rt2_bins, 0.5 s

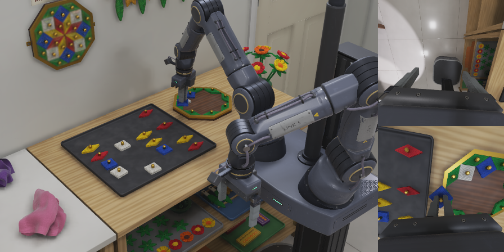R 24 -661 91, 1 -5 -100, -94 -33 0, 11. L 423 140 280, 0 0 -100, 0 -100 0, 110. Base. Camera 1110 868 1189, -49 -67 -55, -81 59 0

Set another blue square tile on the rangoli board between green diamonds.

0 95 114 110 129 128 116 238 128 128 128 128 128 128 0 128 128 128
